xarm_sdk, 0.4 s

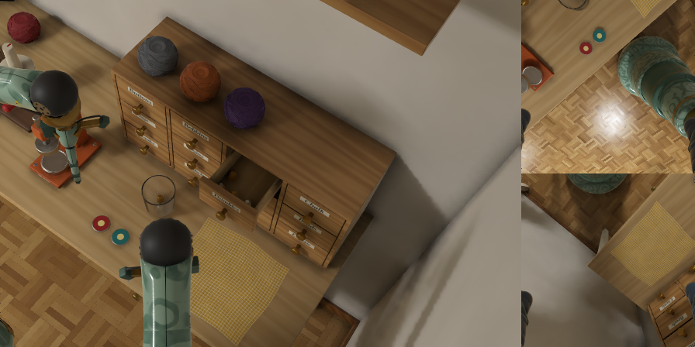R 354 59 482, 0 0 -100, 0 100 0, 83, tips 0 -50 96, 0 49 97. L 223 329 456, 0 0 -100, 0 -100 0, 83, tips 0 50 96, 0 -49 97. Camera 355 -226 1361, 17 45 -87, 98 -19 9
right.set_servo_cartesian([354.1, 59.1, 482.2, -179.9, -0.1, 180.0])
right.set_gripper_position(850)
right.move_thumb(0.0, -49.5, 96.4)
right.move_index(0.0, 49.0, 96.9)
left.set_servo_cartesian([223.3, 329.4, 456.0, 179.9, 0.1, 0.0])
left.set_gripper_position(850)
left.move_thumb(0.0, 49.6, 96.4)
left.move_index(0.0, -49.3, 96.7)

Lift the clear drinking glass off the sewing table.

right.set_servo_cartesian([354.6, 59.1, 447.9, -179.9, 0.0, 180.0])
left.set_servo_cartesian([223.4, 329.5, 421.2, 180.0, 0.1, 0.0])
